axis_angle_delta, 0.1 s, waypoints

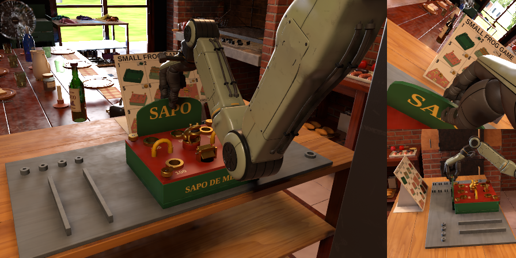R 688 84 185, 9 2 -100, 98 17 9, 2, tips 19 44 149, 31 64 150, 8 66 150, -14 51 67. Base. Camera -284 308 522, 88 -27 -39, -28 -96 3

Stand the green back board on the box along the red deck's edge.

position: 0.0 0.0 0.0; rotation: 0.00 -0.72 0.69 0.7; gripper: 0.1; thumb: 0.0 0.0 0.0; index: 0.0 0.0 0.0; middle: 0.0 0.1 0.0; ring: 0.0 0.0 0.0
base: 0.0 0.0 0.0
